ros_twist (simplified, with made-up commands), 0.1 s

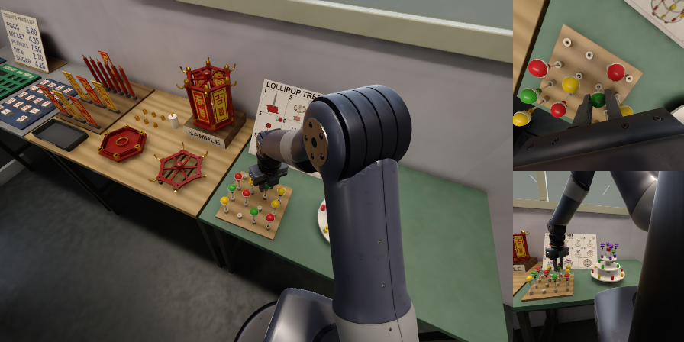R 421 342 94, 5 6 -100, 75 -66 0, 25. Base. Camera 8 186 757, 55 26 -80, 42 -91 0

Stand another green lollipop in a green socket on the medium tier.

twist: {linear: {x: 0.002, y: -0.003, z: 0.126}, angular: {x: -0.02, y: 0.02, z: 0.00}}
gripper: {position: 0.019}
cmd_vel: {linear: {x: 0.000, y: 0.000}, angular: {z: 0.00}}
